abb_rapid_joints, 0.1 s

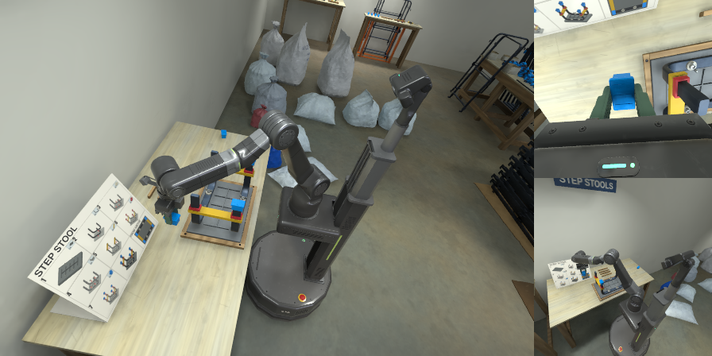R joints -39 45 55 0 80 46, 578 341 230, 0 0 -100, -11 -99 0, 33. Torso joints 410. Base. Camera 296 918 1047, -2 -73 -68, -98 -12 16
MoveAbsJ [-39.3,45.1,55.2,0.1,79.5,45.5], vmax, fine, tool0;
g_MoveTo 32.7;
Set_torso [409.8];
Set_base [0.0,0.0,0.0];

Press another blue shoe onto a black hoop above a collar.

MoveAbsJ [-36.8,39.5,58.7,0.0,81.8,40.5], vmax, fine, tool0;
g_MoveTo 1.2;
Set_base [0.0,0.1,0.0];
